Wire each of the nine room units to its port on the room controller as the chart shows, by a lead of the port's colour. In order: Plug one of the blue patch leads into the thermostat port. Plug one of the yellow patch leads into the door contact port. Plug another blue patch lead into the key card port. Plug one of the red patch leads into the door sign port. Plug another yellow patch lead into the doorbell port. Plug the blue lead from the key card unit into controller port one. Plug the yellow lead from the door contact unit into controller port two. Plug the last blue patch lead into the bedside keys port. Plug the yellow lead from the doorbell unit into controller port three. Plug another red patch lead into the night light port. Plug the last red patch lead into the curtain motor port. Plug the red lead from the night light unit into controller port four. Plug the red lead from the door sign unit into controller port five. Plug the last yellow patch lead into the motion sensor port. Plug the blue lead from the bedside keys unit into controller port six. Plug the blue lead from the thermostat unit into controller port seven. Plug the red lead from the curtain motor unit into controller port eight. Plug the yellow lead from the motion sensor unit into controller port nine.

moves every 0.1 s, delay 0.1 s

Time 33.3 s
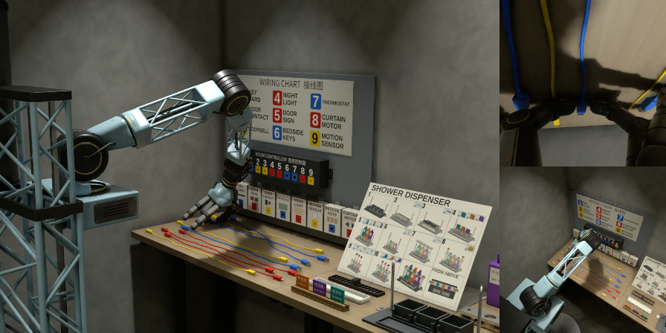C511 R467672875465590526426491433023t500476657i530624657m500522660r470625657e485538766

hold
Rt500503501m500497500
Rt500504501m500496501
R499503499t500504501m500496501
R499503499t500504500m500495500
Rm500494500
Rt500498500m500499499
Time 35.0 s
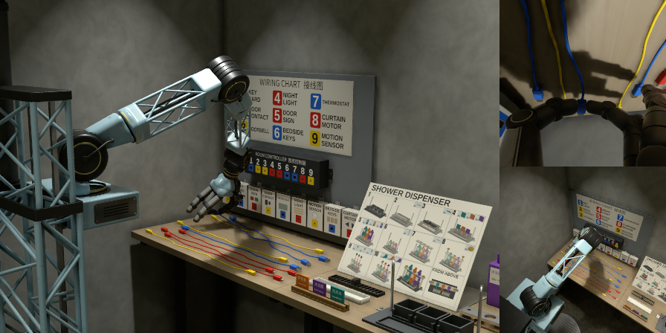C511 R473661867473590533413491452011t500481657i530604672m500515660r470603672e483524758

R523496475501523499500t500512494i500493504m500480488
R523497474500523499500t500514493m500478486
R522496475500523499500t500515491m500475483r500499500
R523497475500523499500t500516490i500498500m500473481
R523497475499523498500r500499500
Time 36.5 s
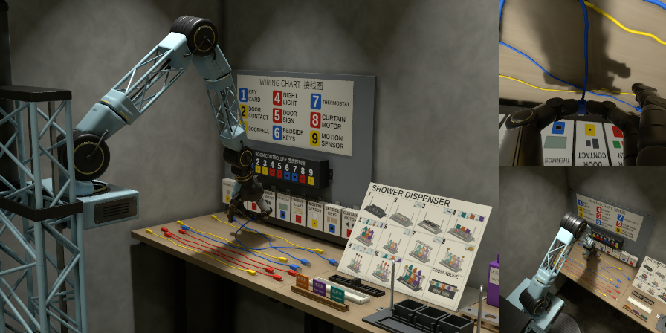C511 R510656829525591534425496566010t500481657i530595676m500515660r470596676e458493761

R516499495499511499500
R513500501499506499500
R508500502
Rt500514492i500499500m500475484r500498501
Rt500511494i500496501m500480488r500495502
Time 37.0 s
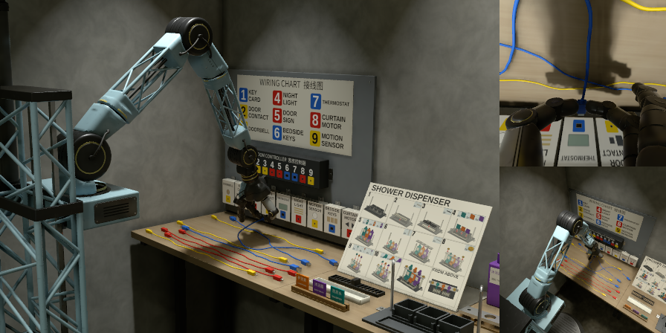C511 R516656828529591530433497574010t500481657i530594676m500515660r470595676e454494766

Rt500508496i500495502m500485492r500494502
Rt500507497i500510496m500487493r500511495
Ri500517491r500517491
Ri500517491r500517491
Ri500516490r500516489
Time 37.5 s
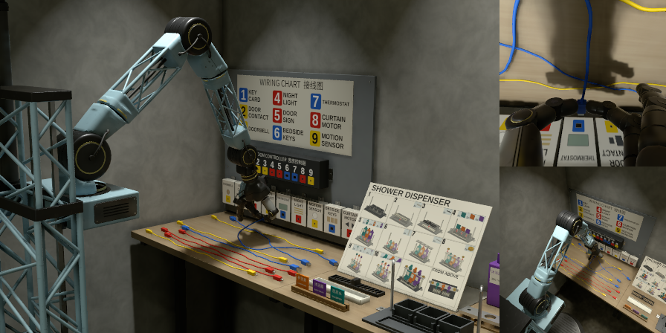C511 R516656828529591530433497574011t500480657i530606670m500515660r470607670e454494766

Ri500516489r500516489
R500500500i500514489r500513490
Ri500510491r500509492
hold
hold
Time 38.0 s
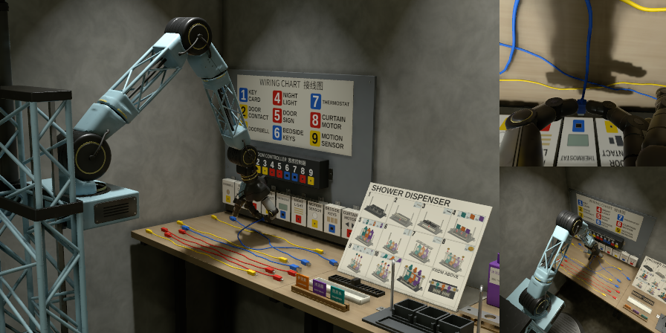C511 R516656828529591530433497574011t500480658i530625656m500515660r470621660e454494766

hold
R505500504
R511499509501501501500
R515499512
R516499512
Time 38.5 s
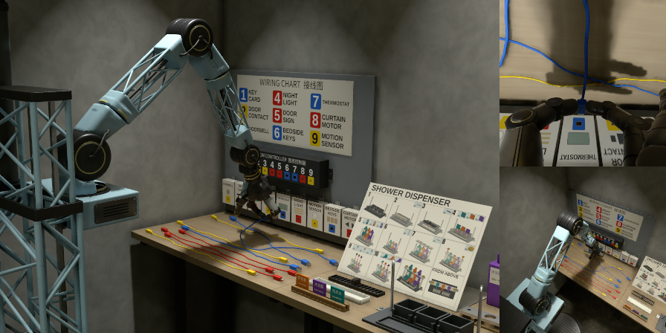C511 R521656832528591530433496574011t500480658i530626655m500515660r470621660e456495767

R516499513501501501500
R515499512e504508505
R511499508e501506506
R507500507e501504504
R504500505501501499500
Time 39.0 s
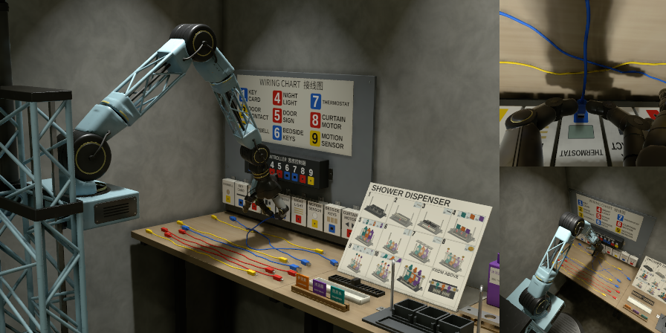C511 R526656837528591530434495575011t500480658i530626655m500515660r470621660e458499769

R502501502501502498500
R501499502500501500500
R501498502498500502500
R503499500499498502500
R503500501500497499500
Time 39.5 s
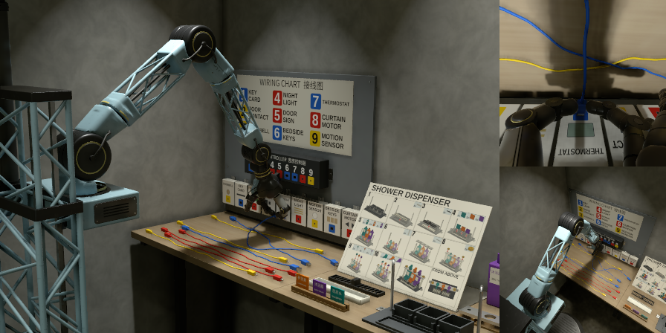C511 R527656838527592530434495575011t500480657i530626655m500515660r470621660e458500770

R503500501501499499500
R502500503
R502500502500501500500
hold
Rr500506495
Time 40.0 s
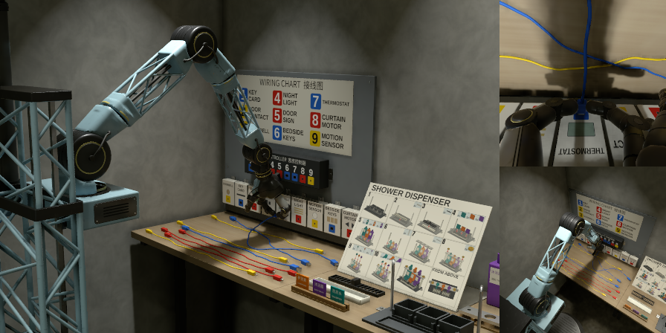C511 R528655838528591530434495575011t500480657i530626655m500515660r470621660e458500770

hold
hold
R502500502r500506494
R503501503
R504501504r500503497
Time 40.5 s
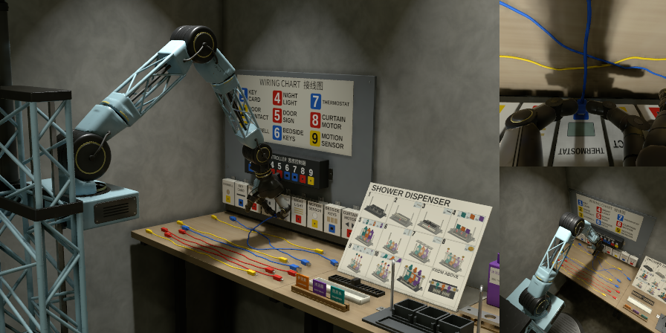C511 R528656838528591530434495575011t500480657i530626655m500515660r470626656e458500770

R503502503
R503501503
hold
hold
hold
R501500501t500506498m500490495
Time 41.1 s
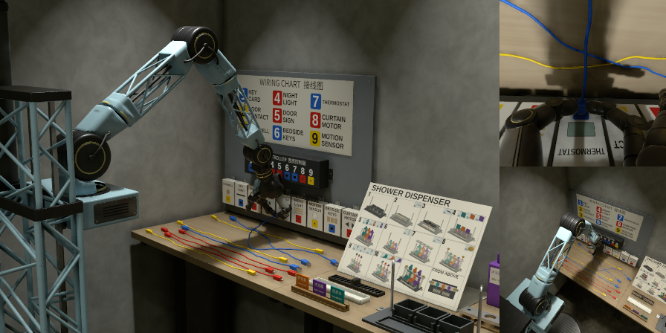C511 R528656838528591531433495574011t500480657i530626655m500515660r470626655e459501770

Rt500502499m500496498r500501500
R500501501t500499500m500499500
Rm500500499
Rt500499500m500501500r500501499
hold
R500501499500500500500t500497500m500502500
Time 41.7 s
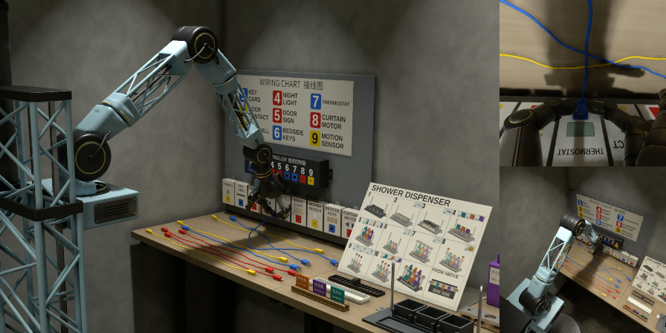C511 R528656839527591531433495574015t500479658i530626655m500517660r470625657e459500769

R498502497500498500500t500495500i500500501m500506500r500502498
R496502496500496499500t500495500i500499501m500506500
R495502496500496499500t500498500m500503500r500501499
R495501497501496500500t500501500i500499501
R496502496501496500500
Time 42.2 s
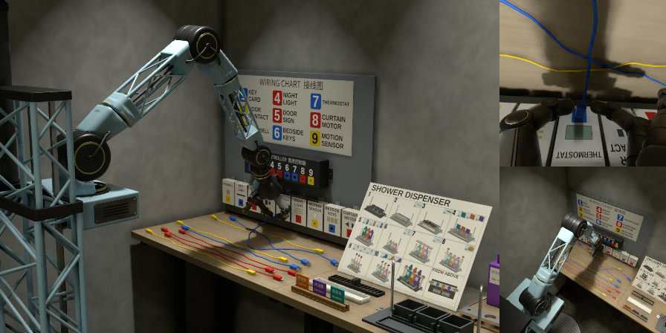C511 R526657837526591533428495570024t500475657i530625656m500522660r470624658e462500765

R496501496501496500500
R496501497500496500500i500499501
R497501498500497500500
hold
hold
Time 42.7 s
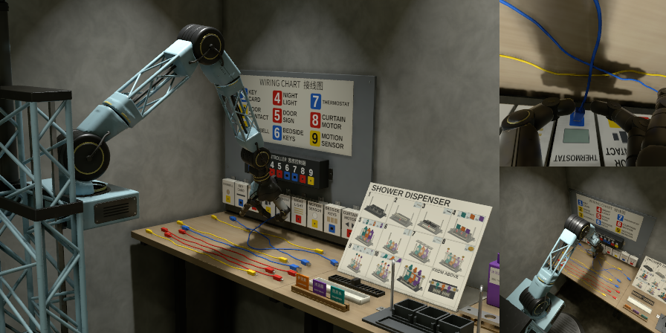C511 R525657836525590535425495566023t500476658i530625657m500522660r470624658e464500762

hold
Rt500503500m500496500r500501499
Rt500505500m500495500
Rm500495500
Rt500504501m500495500
Rm500495500
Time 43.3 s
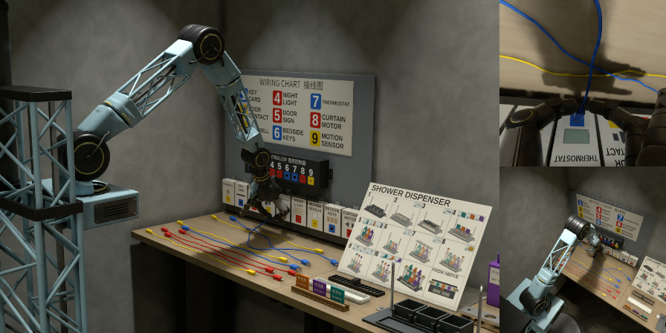C511 R525657836525590535425495566012t500481658i530625657m500516660r470623659e464500761

Rt500503500m500495500
Rt500504500m500495500
Rt500504500m500495500
Rt500505500m500495500
Rt500505499m500494499
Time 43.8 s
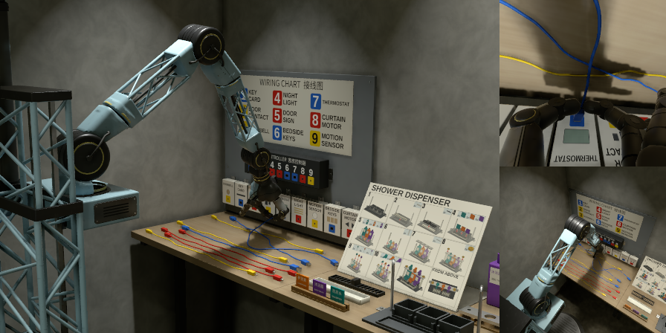C511 R525657836525590535425495566002t500485659i530625657m500510661r470623659e464500761

Rt500499499m500494499
Rt500501499m500498499
Rt500507496i500496503m500490494r500499500
Rt500511494i500493506m500486491r500495504
Ri500493506r500492506
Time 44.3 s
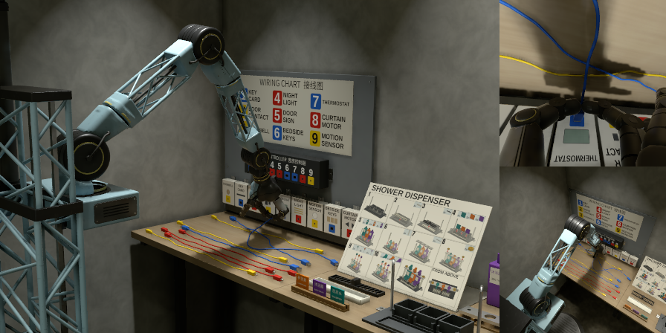C511 R525657836525590535425495566000t500486658i530621660m500507660r470618663e464500761

Ri500492506r500494505
Ri500492506r500496503
R501499501i500492506r500499501
R502499502i500492505r500499501
R502500502t500509495i500492505m500486491
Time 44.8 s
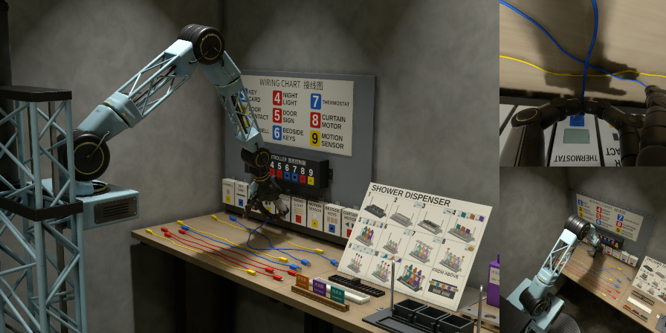C511 R525657836525590535425495566000t500487658i530609669m500507660r470609669e464500761

R503500502t500511493i500492505m500483489
R504499502t500513492i500492505m500481487
R504499503t500514491i500494503m500478485
R504500504t500515490i500497501m500476483r500501499
R505501504t500516489i500498501m500474481
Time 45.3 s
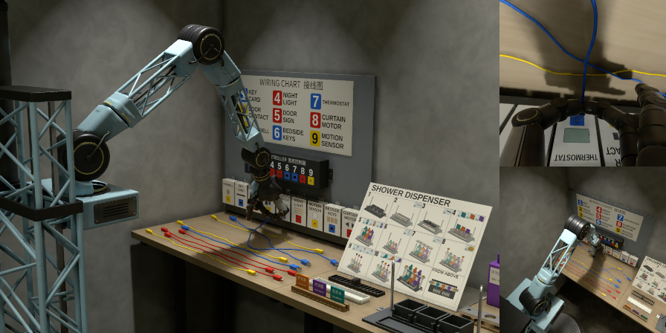C511 R525657836525590535425495566000t500488657i530598675m500506659r470606671e464500762

R506499504t500516490i500497501m500475482
R507499504t500513492m500478486
Rt500511494i500499500m500482489r500506496
R505500504t500509495i500504498m500485491r500507495
R506499505t500507497i500507497m500488494r500509494
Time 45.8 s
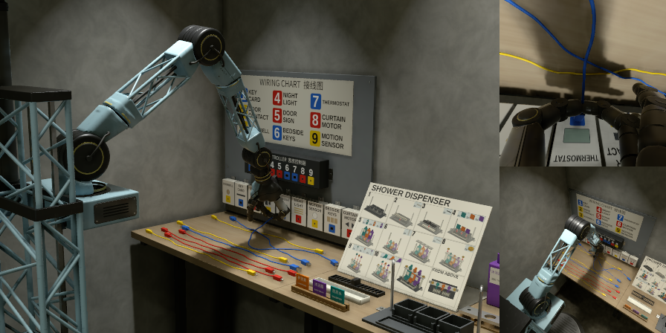C511 R526657837525590535425495566000t500489657i530597675m500506659r470605672e465501762

Rt500505498i500509495m500491496r500509494
Rt500503499i500509495m500494498r500510493
Rt500502500i500510494m500496499r500508494
Rt500502499i500509494r500506495
Ri500507495r500505496
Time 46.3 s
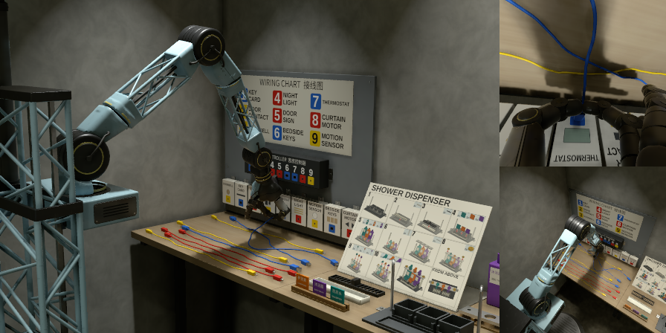C511 R526657837525590535425495566000t500488657i530611667m500507659r470615665e465501762

R504500503t500501499i500505496m500497498r500505496
R501501501t500496500i500506495m500504500r500505496
R500501500t500490502i500509493m500512501r500505496
R499500499t500489502m500513500r500505495
R498499499t500491500i500506496m500511500
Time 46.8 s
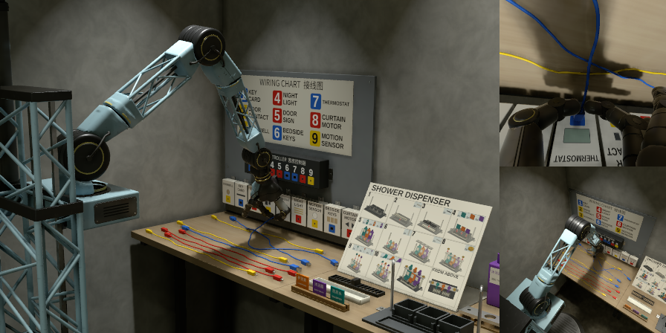C511 R526657837525590535425495566017t500479659i530623658m500519660r470621661e465501762

R498498498m500505500r500505496
R498498498t500498499
hold
hold
hold
R495494495
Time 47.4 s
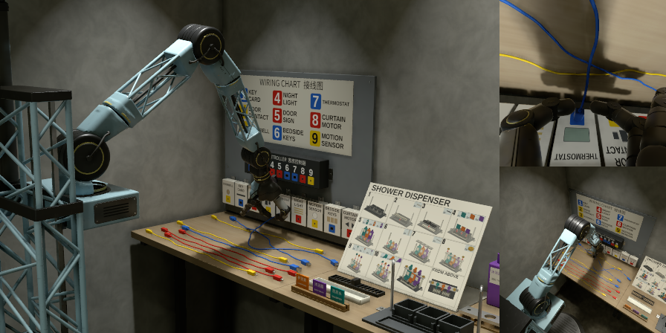C511 R525657836525590535425495566023t500475657i530624658m500522660r470623658e464500761

R488487492
R478477498501497500500
R469471509501493501500
R465468525501489502500
R462468538501485503500
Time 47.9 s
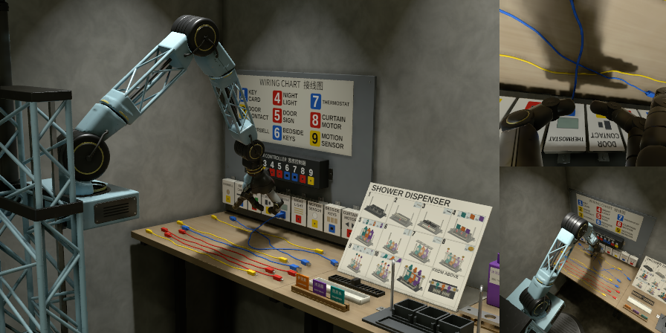C511 R512645839521590539419494558023t500475657i530623658m500522660r470624658e457490756

R461475546501483504500
R459485548502483504500
R458502549502483504500e509515513
R460517548501483504500
R463531545501483504500
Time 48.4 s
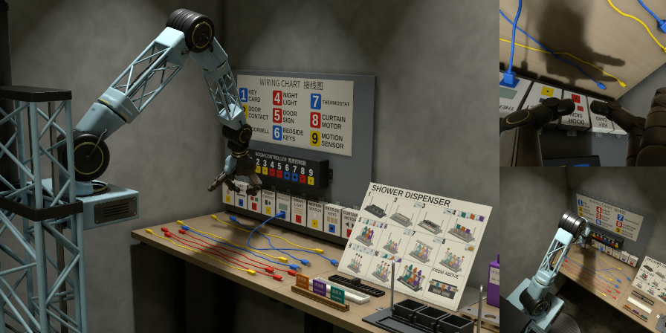C511 R490641864502590543406488531023t500475657i530623658m500522660r470624658e458494761

R466539540502484504500
R471540534502487503500
R476537528501490502500
R485529517501494501500
R494522506501497501500
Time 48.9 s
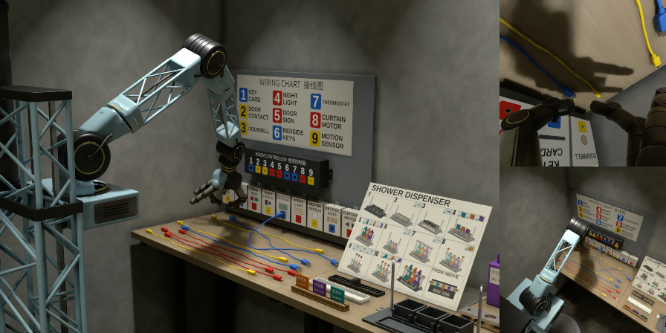C511 R476659880489590543402483510023t500475657i530623658m500522660r470624658e467514773

R499511501
hold
hold
hold
R501500499
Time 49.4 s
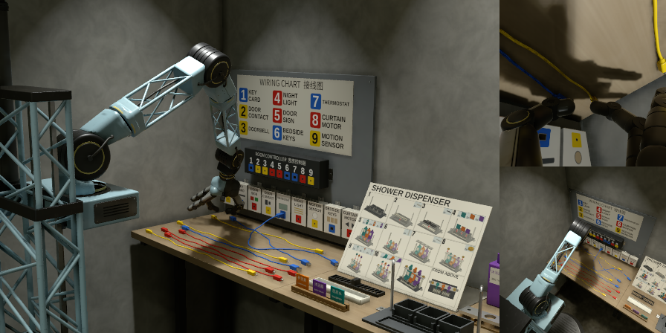C511 R475663881488589544402483509023t500475657i530623658m500522660r470624658e469516774

hold
hold
R500500499
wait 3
R498507500
R496514500
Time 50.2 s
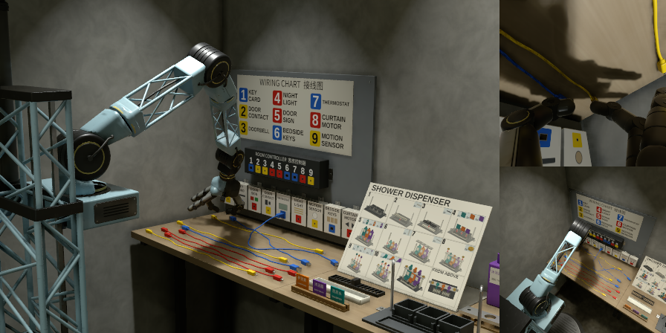C511 R475663881488589544402483509023t500475657i530623658m500522660r470624658e469517774

R496517500
R498515500
R497512498
R494510496
R488505491
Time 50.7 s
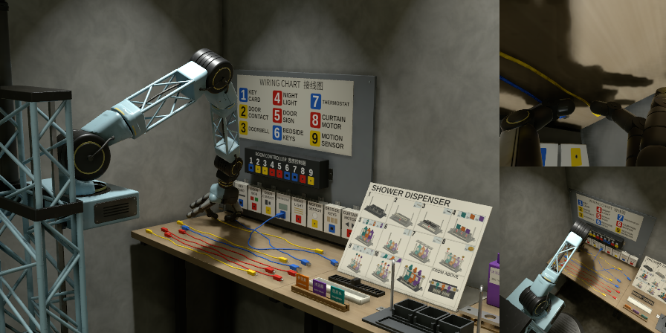C511 R473672880488589544402483509023t500476657i530623658m500522660r470624658e471521776

R483502486t500500501
R480501483
R480499484
R486490489
R494480495t500500501
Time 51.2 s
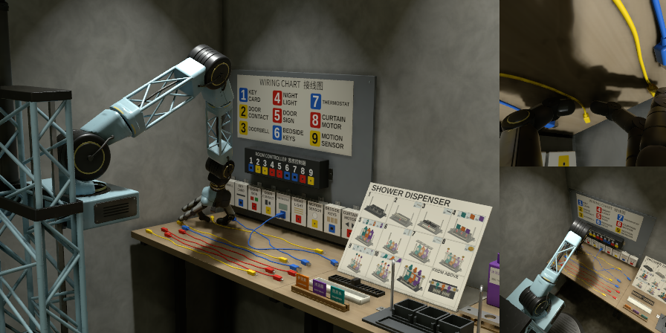C511 R465671873488589544402483509023t500476658i530623658m500522660r470624658e468515774

R499477499
R501481500
R501490500
hold
hold
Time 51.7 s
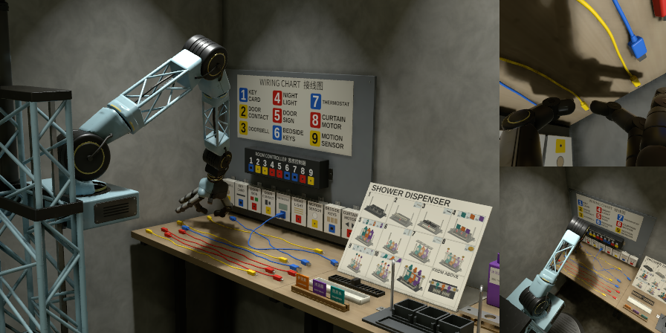C511 R464662873488589544402483509023t500476658i530623658m500522660r470624658e466510771

hold
hold
R499500502500498500500e498501503
R499500505500494499500
R498500509500490499500
R498500511500487498500
